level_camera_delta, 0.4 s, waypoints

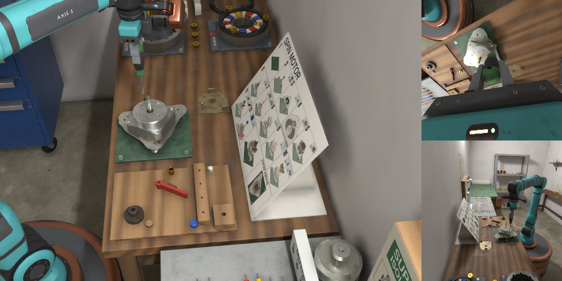R -205 760 1040, 0 100 0, 10 0 100, 31. Camera 1801, -1 73 69, 100 1 0

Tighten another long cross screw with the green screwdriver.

R498500500500614500491
